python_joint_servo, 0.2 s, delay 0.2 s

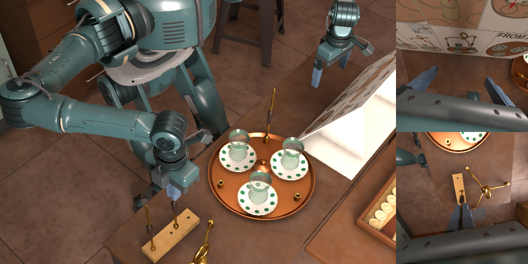R joints 115 62 -110 102 -79 90 -61, 448 -323 210, 0 -1 -100, 98 17 -1, 5. L joints 83 71 -85 121 -93 91 49, 378 302 131, -1 1 -100, 0 -100 -1, 110. Torso joints 328. Base. Camera 937 -657 1119, -49 41 -77, 64 76 -1
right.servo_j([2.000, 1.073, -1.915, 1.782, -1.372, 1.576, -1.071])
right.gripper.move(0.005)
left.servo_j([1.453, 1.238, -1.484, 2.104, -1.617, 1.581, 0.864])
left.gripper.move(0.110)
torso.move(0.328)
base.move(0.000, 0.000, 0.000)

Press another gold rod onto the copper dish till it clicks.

right.servo_j([1.980, 0.776, -1.898, 1.577, -1.288, 1.548, -0.996])
right.gripper.move(0.000)
